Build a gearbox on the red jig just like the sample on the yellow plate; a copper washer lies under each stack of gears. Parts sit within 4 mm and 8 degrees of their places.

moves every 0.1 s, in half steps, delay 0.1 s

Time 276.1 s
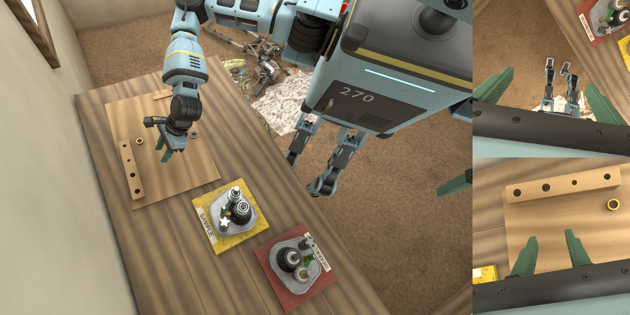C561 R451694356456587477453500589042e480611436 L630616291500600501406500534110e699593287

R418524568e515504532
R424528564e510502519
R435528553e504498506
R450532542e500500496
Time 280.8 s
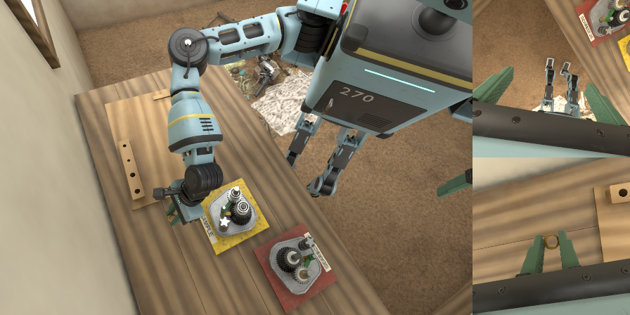C561 R473688295456587477454500589023e482612378 L629616291501600501406500534110e699593287

R592480445e532496433
R594480450e535496436
R597484458e538498440
R599482463e539496440
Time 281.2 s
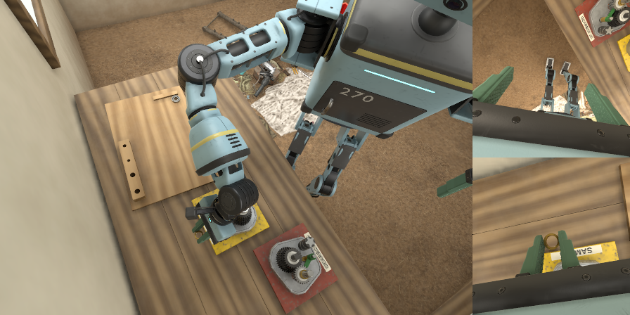C561 R494683284456586477454500589023e489612364 L630616291501600501406500534110e699593287

R602482468e543496442
R602484473e543498446
R603480475e548496446
R603486480e552498446
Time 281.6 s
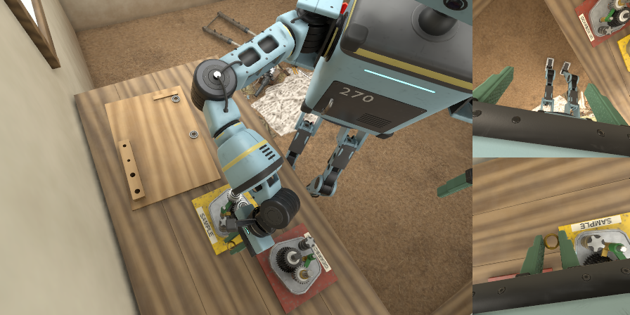C561 R517680278456587477454500589023e499611351 L630616291501600501406500534110e699593287

R605484480e558496448
R606486485
R607490487
R601496490
